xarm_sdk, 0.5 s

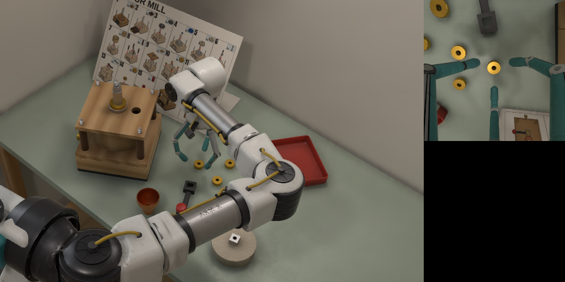R 629 -89 40, 0 0 -100, 39 92 0, 59, tips 0 -35 199, 31 18 199, -31 18 199. Camera -316 -581 1272, 61 29 -74, 50 -86 7
arm.set_servo_cartesian([629.4, -89.3, 40.3, 180.0, -0.3, 157.2])
arm.set_gripper_position(287)
arm.move_thumb(0.0, -35.3, 199.1)
arm.move_index(31.4, 17.8, 199.0)
arm.move_middle(-31.4, 18.1, 198.9)

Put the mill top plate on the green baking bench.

arm.set_servo_cartesian([617.2, -50.5, 185.4, 180.1, -0.3, 157.2])
arm.set_gripper_position(302)
arm.move_thumb(0.0, -37.8, 199.1)
arm.move_index(32.6, 19.0, 199.1)
arm.move_middle(-32.6, 18.9, 199.9)
